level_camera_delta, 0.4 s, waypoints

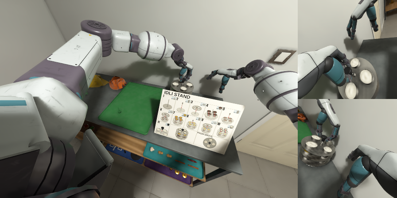R 501 436 625, -6 98 21, -27 -21 94, 119, tips 21 -14 152, 30 130 154, 6 130 154. L 284 440 703, 0 100 0, -89 1 -46, 24, tips 21 -35 153, 34 -80 155, 9 -79 154. Base. Head 42 43. Camera 630, 0 69 73, 100 0 0

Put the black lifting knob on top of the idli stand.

R500500499501500500500t500500500i500500500m500500500 L500509499500500500485t502484496i499509497m499507498 B500500500 E500500
